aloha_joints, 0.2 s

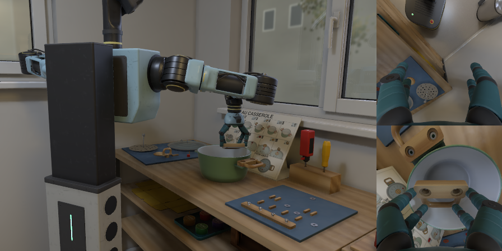R joints 68 64 -75 103 -101 87 97, 465 -307 158, -1 -1 -100, -51 86 0, 87, tips 19 -48 131, 19 55 131, -19 34 131, -19 -31 131. L joints 135 80 -124 132 -77 93 158, 350 286 289, -1 0 -100, -30 95 0, 112, tips 19 66 131, 19 -66 131, -19 -66 131, -19 66 131. Torso joints 740. Base. Camera -799 -678 446, 89 42 -16, 42 -91 1
[2.352, 1.391, -2.162, 2.300, -1.352, 1.624, 2.753, 1.00, 0.019, 0.066, 0.131, 0.019, -0.066, 0.131, -0.019, -0.066, 0.131, -0.019, 0.066, 0.131, 1.182, 1.114, -1.311, 1.791, -1.757, 1.524, 1.700, 0.78, 0.019, -0.048, 0.131, 0.019, 0.055, 0.131, -0.019, 0.034, 0.131, -0.019, -0.031, 0.131, 0.740, 0.000, 0.000, 0.000]

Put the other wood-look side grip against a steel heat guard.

[2.353, 1.393, -2.161, 2.300, -1.351, 1.625, 2.752, 1.00, 0.019, 0.066, 0.131, 0.019, -0.066, 0.131, -0.019, -0.066, 0.131, -0.019, 0.066, 0.131, 1.234, 0.844, -1.337, 1.657, -1.798, 1.566, 1.618, 0.64, 0.019, -0.041, 0.131, 0.019, 0.044, 0.132, -0.019, 0.041, 0.131, -0.019, -0.039, 0.131, 0.740, 0.000, 0.000, 0.000]
